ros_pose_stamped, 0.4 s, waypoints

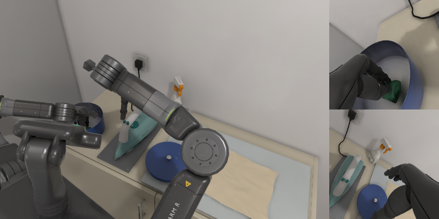R 430 82 298, 0 0 -100, 100 0 0, 96, tips 15 -12 123, 21 106 124, 4 106 125, -13 107 122, -28 104 102. L 416 382 28, 5 4 -100, -81 -58 -7, 0, tips 15 -36 125, 21 -51 126, 4 -51 127, -13 -47 122, -28 -49 109. Camera -12 -327 836, 62 41 -68, 58 -81 4
right_pose: {position: {x: 0.4297, y: 0.0815, z: 0.2977}, orientation: {x: -0.708, y: -0.707, z: 0.001, w: 0.000}}
right_gripper: {position: 0.0960}
right_thumb: {thumb_x: 0.0149, thumb_y: -0.0120, thumb_z: 0.1231}
right_index: {index_x: 0.0211, index_y: 0.1056, index_z: 0.1242}
right_middle: {middle_x: 0.0039, middle_y: 0.1063, middle_z: 0.1253}
right_ring: {ring_x: -0.0126, ring_y: 0.1067, ring_z: 0.1216}
right_little: {little_x: -0.0282, little_y: 0.1043, little_z: 0.1022}
left_pose: {position: {x: 0.4159, y: 0.3821, z: 0.0278}, orientation: {x: -0.889, y: 0.456, z: -0.016, w: 0.029}}
left_gripper: {position: 0.0000}
left_thumb: {thumb_x: 0.0145, thumb_y: -0.0365, thumb_z: 0.1252}
left_index: {index_x: 0.0215, index_y: -0.0513, index_z: 0.1260}
left_middle: {middle_x: 0.0042, middle_y: -0.0509, middle_z: 0.1265}
left_ring: {ring_x: -0.0125, ring_y: -0.0472, ring_z: 0.1220}
left_little: {little_x: -0.0276, little_y: -0.0487, little_z: 0.1093}

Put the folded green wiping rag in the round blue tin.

right_pose: {position: {x: 0.4303, y: 0.0817, z: 0.2974}, orientation: {x: -0.708, y: -0.707, z: 0.001, w: 0.000}}
left_pose: {position: {x: 0.4135, y: 0.3868, z: 0.0134}, orientation: {x: -0.889, y: 0.457, z: -0.004, w: 0.003}}
left_thumb: {thumb_x: 0.0163, thumb_y: -0.0500, thumb_z: 0.1211}
left_index: {index_x: 0.0206, index_y: -0.0427, index_z: 0.1225}
left_middle: {middle_x: 0.0043, middle_y: -0.0466, middle_z: 0.1242}
left_ring: {ring_x: -0.0125, ring_y: -0.0470, ring_z: 0.1219}
left_little: {little_x: -0.0275, little_y: -0.0496, little_z: 0.1093}
